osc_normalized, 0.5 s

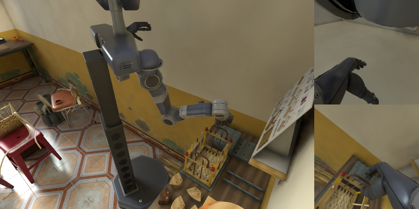R 409 -371 259, 0 1 -100, 90 43 0, 27, tips 15 26 125, 23 68 125, 7 68 125, -10 40 66, -21 39 60. L 280 317 601, 89 -2 -45, -35 58 -73, 96, tips 15 12 123, 21 -106 124, 4 -106 125, -13 -107 122, -28 -104 102. Base. Camera -178 -881 980, 31 72 -62, 90 -43 -5

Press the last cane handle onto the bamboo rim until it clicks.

[-0.001, -0.003, -0.070, 0.000, 0.000, 0.000, 0.43, 0.000, 0.000, 0.000, 0.000, 0.000, 0.000, 0.000, 0.000, 0.000, 0.000, 0.000, 0.000, 0.000, 0.000, 0.000, 0.000, 0.000, 0.000, 0.000, 0.000, 0.000, -1.00, 0.000, 0.000, 0.000, 0.000, 0.000, 0.000, 0.000, 0.000, 0.000, 0.000, 0.000, 0.000, 0.000, 0.000, 0.000, 0.000, 0.000, 0.000]
